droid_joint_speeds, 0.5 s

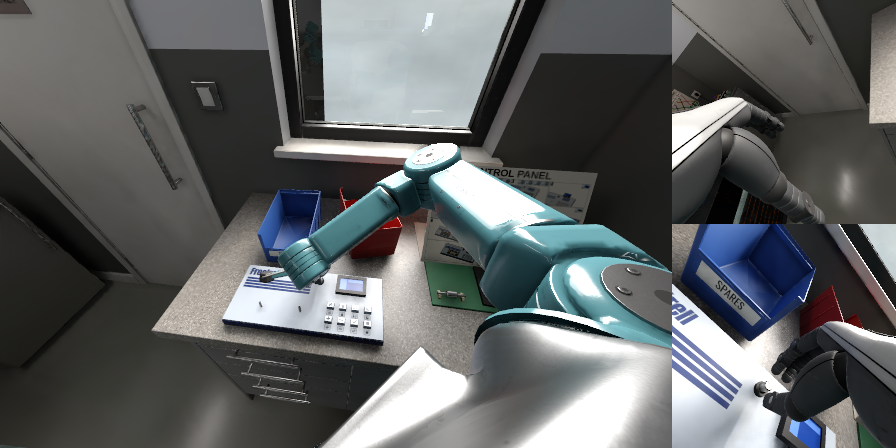R joints 87 39 -112 120 43 -100 131, 421 -237 67, -1 -10 -100, 71 -70 6, 23, tips 15 28 124, 24 66 125, 6 67 125. L joints 72 65 -31 124 74 -104 45, 419 320 352, 0 0 -100, -100 0 0, 96, tips 15 12 123, 21 -106 124, 4 -106 125. Torso joints 410. Base. Head -37 41. Camera 105 -50 565, 60 -45 -66, -60 -80 0

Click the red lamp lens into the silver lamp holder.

[0.00, 0.60, -0.01, 0.47, 0.10, -0.23, 0.42, 0.72, 0.000, 0.000, 0.000, 0.000, 0.000, 0.000, 0.000, -0.002, 0.000, 0.00, 0.00, 0.00, 0.00, 0.00, 0.00, 0.00, 0.00, 0.000, 0.000, 0.000, 0.000, 0.000, 0.000, 0.000, 0.000, 0.000, 0.000, 0.000, 0.000, 0.000, 0.00, 0.00]
